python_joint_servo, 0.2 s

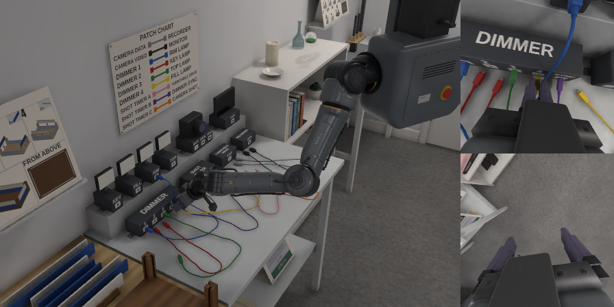R joints 83 69 -102 88 -71 -2 109, 447 -490 176, 0 0 -100, 0 -100 0, 94. L joints -18 29 37 77 -31 -30 38, 365 692 36, 55 32 -77, 50 -87 0, 11. Torso joints 537. Base. Camera -1007 1194 1126, 76 -40 -51, -47 -88 0
right.servo_j([1.450, 1.208, -1.786, 1.540, -1.241, -0.033, 1.902])
right.gripper.move(0.094)
left.servo_j([-0.307, 0.507, 0.642, 1.344, -0.546, -0.519, 0.658])
left.gripper.move(0.011)
torso.move(0.537)
base.move(0.000, 0.000, 0.000)

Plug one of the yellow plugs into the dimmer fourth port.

right.servo_j([1.450, 1.202, -1.785, 1.534, -1.240, -0.031, 1.904])
left.servo_j([-0.269, 0.521, 0.632, 1.311, -0.530, -0.506, 0.650])
left.gripper.move(0.000)
